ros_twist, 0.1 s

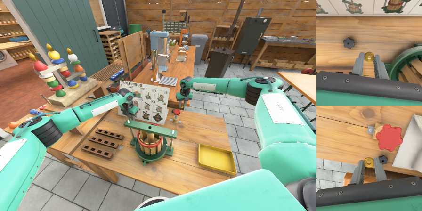R 698 -351 128, 1 0 -100, 13 99 0, 23. L 670 47 115, 1 0 -100, -64 -77 0, 23. Base. Camera 138 -21 695, 72 -17 -67, -24 -97 0

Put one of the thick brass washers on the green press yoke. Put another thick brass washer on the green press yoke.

right_twist: {linear: {x: -0.152, y: 0.110, z: 0.137}, angular: {x: 0.00, y: 0.01, z: -0.22}}
right_gripper: {position: 0.013}
left_twist: {linear: {x: -0.106, y: -0.008, z: 0.203}, angular: {x: 0.00, y: 0.01, z: 0.17}}
left_gripper: {position: 0.013}
cmd_vel: {linear: {x: 0.000, y: 0.000}, angular: {z: 0.00}}
